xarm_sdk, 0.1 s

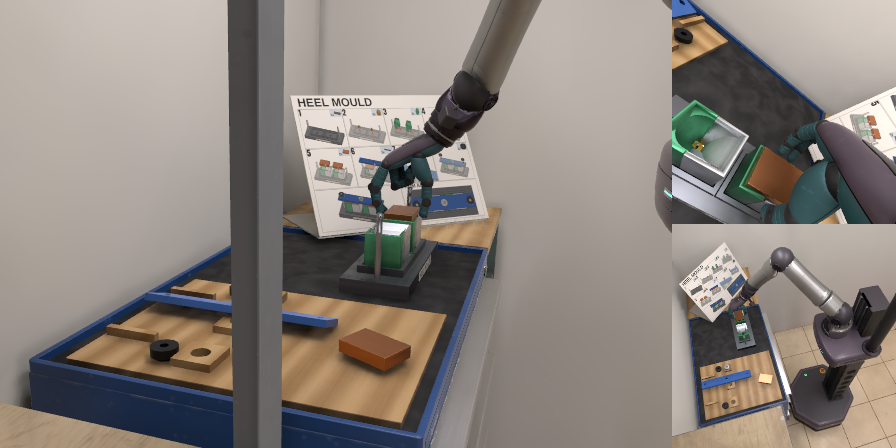R 514 -332 102, -2 -1 -100, 100 3 -2, 59, tips 15 9 125, 23 84 126, 6 83 126, -10 42 58, -22 40 53. Base. Camera 253 762 357, 32 -91 -25, -94 -34 3
arm.set_servo_cartesian([514.3, -332.0, 102.2, -179.1, 0.3, 91.5])
arm.set_gripper_position(525)
arm.move_thumb(14.7, 8.9, 124.7)
arm.move_index(23.3, 83.5, 125.7)
arm.move_middle(6.4, 83.0, 125.7)
arm.move_ring(-9.8, 41.9, 57.8)
arm.move_little(-21.9, 40.4, 52.9)
base.move(0.0, 0.0, 0.0)

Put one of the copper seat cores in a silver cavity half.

arm.set_servo_cartesian([514.8, -332.3, 102.3, -178.9, 0.2, 91.5])
arm.set_gripper_position(546)
arm.move_thumb(14.8, 8.2, 124.7)
arm.move_index(23.3, 84.3, 125.6)
arm.move_middle(6.4, 86.0, 125.1)
arm.move_ring(-9.8, 41.1, 63.1)
arm.move_little(-20.8, 39.1, 57.7)
